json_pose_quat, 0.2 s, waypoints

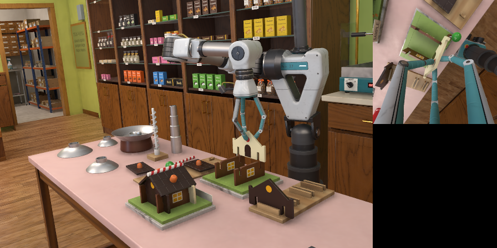R 461 -7 154, -2 1 -100, -97 26 2, 19, tips 0 -8 198, 18 9 199, -17 9 200. Base. Camera 1569 654 502, -75 -63 -22, -63 77 -8
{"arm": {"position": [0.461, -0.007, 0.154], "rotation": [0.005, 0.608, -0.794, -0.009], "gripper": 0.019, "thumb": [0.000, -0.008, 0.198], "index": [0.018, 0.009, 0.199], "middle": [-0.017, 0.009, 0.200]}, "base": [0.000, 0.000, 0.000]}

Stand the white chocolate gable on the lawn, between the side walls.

{"arm": {"position": [0.462, -0.008, 0.141], "rotation": [0.002, 0.601, -0.799, -0.015], "gripper": 0.004, "thumb": [0.000, -0.001, 0.196], "index": [0.018, 0.004, 0.199], "middle": [-0.016, 0.004, 0.199]}}
